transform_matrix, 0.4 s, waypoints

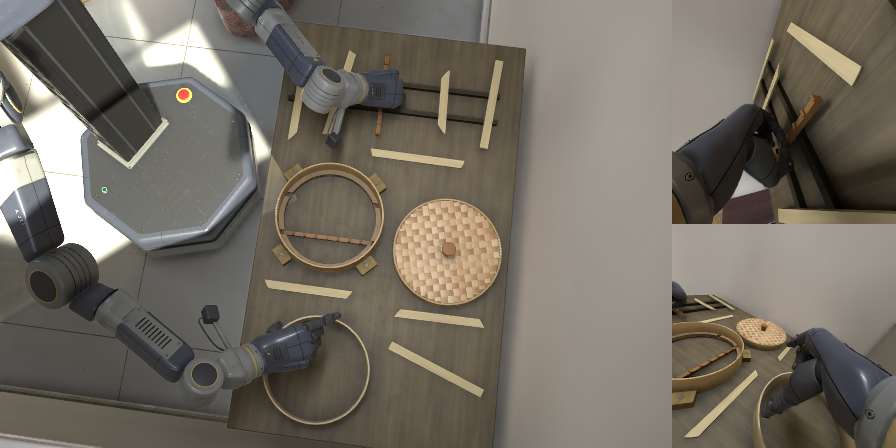R 687 -158 136, 0 51 -86, 68 64 37, 72, tips 15 -12 123, 16 105 124, 6 44 74, -10 40 67, -22 39 60. L 511 336 13, -24 44 -86, -87 -49 0, 0, tips 18 -35 106, 19 -54 107, 7 -44 68, -10 -40 60, -21 -40 55. Base. Camera 810 -209 1463, -14 17 -98, 80 60 -1
right matrix: -0.737 0.676 -0.005 0.687 0.579 0.636 0.510 -0.158 0.348 0.373 -0.860 0.136; gripper: 0.072; thumb: 0.015 -0.012 0.123; index: 0.016 0.105 0.124; middle: 0.006 0.044 0.074; ring: -0.010 0.040 0.067; little: -0.022 0.039 0.060
left matrix: 0.424 -0.872 -0.243 0.511 -0.754 -0.489 0.439 0.336 -0.502 -0.003 -0.865 0.013; gripper: 0.000; thumb: 0.018 -0.035 0.106; index: 0.019 -0.054 0.107; middle: 0.007 -0.044 0.068; ring: -0.010 -0.040 0.060; little: -0.021 -0.040 0.055
base: 0.000 0.000 0.000

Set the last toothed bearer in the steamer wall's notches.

right gripper: 0.071; index: 0.016 0.106 0.124; ring: -0.010 0.040 0.066; little: -0.021 0.039 0.060
left matrix: 0.400 -0.886 -0.235 0.511 -0.763 -0.464 0.451 0.336 -0.509 -0.001 -0.861 0.023; thumb: 0.018 -0.041 0.103; index: 0.020 -0.049 0.104; middle: 0.007 -0.044 0.064; ring: -0.010 -0.040 0.057; little: -0.021 -0.041 0.052
